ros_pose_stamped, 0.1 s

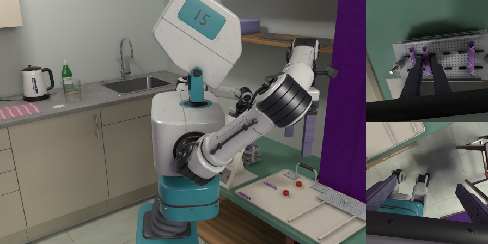R 342 -147 406, 0 0 -100, 0 -100 0, 128. L 334 649 84, -11 18 -98, 52 -83 -21, 19. Base. Camera -27 -1095 821, 5 94 -34, 100 -6 -2
right_pose: {position: {x: 0.3424, y: -0.1474, z: 0.4061}, orientation: {x: -1.000, y: 0.000, z: 0.000, w: 0.000}}
right_gripper: {position: 0.1280}
left_pose: {position: {x: 0.3337, y: 0.6491, z: 0.0839}, orientation: {x: -0.955, y: -0.276, z: 0.028, w: 0.102}}
left_gripper: {position: 0.0188}
base: {forward: 0.0000, left: 0.0000, turn_left: 0.000}

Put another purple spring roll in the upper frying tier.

left_pose: {position: {x: 0.3337, y: 0.6491, z: 0.0900}, orientation: {x: -0.955, y: -0.276, z: 0.028, w: 0.102}}
base: {forward: -0.0003, left: 0.0001, turn_left: 0.000}
